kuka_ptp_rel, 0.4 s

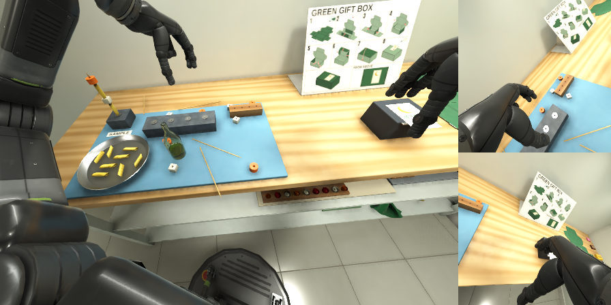R joints 122 48 -74 114 -97 98 -116, 469 -179 214, 0 0 -100, 100 0 0, 96, tips 15 -12 123, 21 106 124, 4 106 125, -13 107 122, -28 104 102. L joints 109 62 -58 105 86 -96 43, 491 290 225, -2 -14 -99, -100 3 1, 80, tips 15 1 124, 24 -93 126, 6 -95 125, -10 -40 66, -21 -39 60. Torso joints 182. Base. Head 20 43. Camera 152 29 396, 56 25 -79, 34 -94 -6

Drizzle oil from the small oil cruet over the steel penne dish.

R: PTP_REL {A1 -0.09, A2 -0.02, A3 -0.06, A4 -0.16, A5 -0.08, A6 -0.09, A7 -0.13}
L: PTP_REL {A1 -12.75, A2 20.92, A3 4.32, A4 8.03, A5 19.64, A6 16.55, A7 -6.88}
L: GRIP(69.5)
L: SET_thumb({thumb_x 0.0, thumb_y -2.2, thumb_z 0.7})
L: SET_index({index_x -0.2, index_y 1.6, index_z -0.1})
L: SET_middle({middle_x 0.0, middle_y 2.9, middle_z 0.0})
L: SET_ring({ring_x 0.0, ring_y 0.1, ring_z -0.8})
L: SET_little({little_x -0.2, little_y 0.0, little_z -1.0})
